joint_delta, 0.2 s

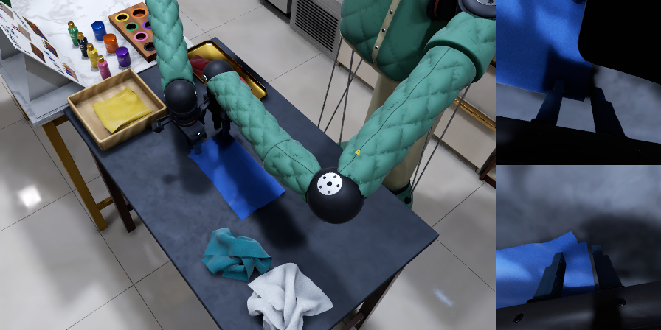R joints 84 37 -109 107 -98 69 65, 694 -96 27, -6 4 -100, 12 -99 -5, 36. L joints 72 18 -97 110 67 -88 100, 592 -107 29, 4 6 -100, 12 -99 -6, 36. Torso joints 726. Base. Camera 992 712 1104, -30 -50 -81, -86 51 0

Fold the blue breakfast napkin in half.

R492498497496491494502500 L492499495495490507497500
